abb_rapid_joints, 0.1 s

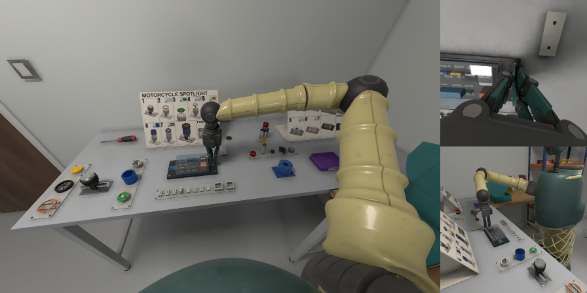R joints 116 49 65 119 103 78 -90, 635 -178 46, 0 0 -100, -42 -91 0, 8. Torso joints 494. Base. Head -20 39. Camera 131 -30 533, 73 -27 -63, -34 -94 0
MoveAbsJ [116.2,48.8,65.0,119.3,102.9,77.9,-89.7], vmax, fine, tool0;
g_MoveTo 8.0;
Set_torso [493.6];
Set_base [0.0,0.0,0.0];
Set_head [-20.0,39.0];

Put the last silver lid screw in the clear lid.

MoveAbsJ [116.0,48.8,64.8,119.4,102.6,77.6,-89.5], vmax, fine, tool0;
g_MoveTo 0.0;
